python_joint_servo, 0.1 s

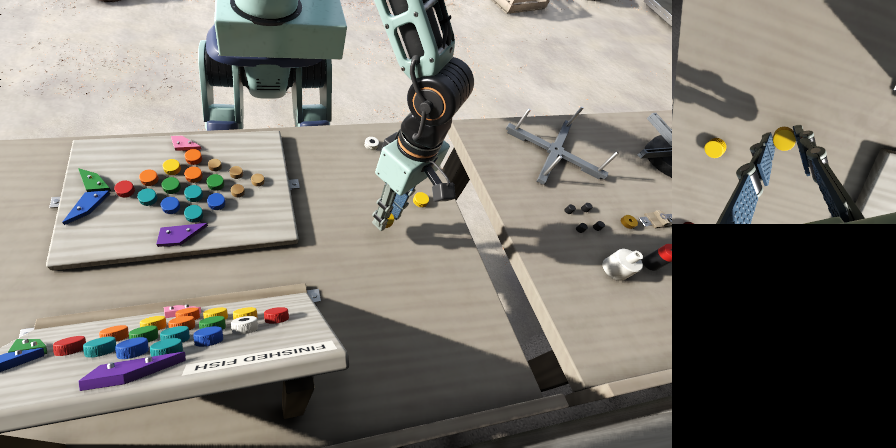R joints -3 44 29 102 -30 41 14, 483 206 59, 0 0 -100, 55 -83 0, 30. Torso joints 350. Base. Camera 868 -23 639, -53 18 -83, 14 98 13
arm.servo_j([-0.047, 0.767, 0.499, 1.789, -0.521, 0.719, 0.241])
arm.gripper.move(0.030)
torso.move(0.350)
base.move(0.000, 0.000, 0.000)

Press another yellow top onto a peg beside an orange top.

arm.servo_j([0.042, 0.680, 0.519, 1.900, -0.498, 0.697, 0.187])
arm.gripper.move(0.000)
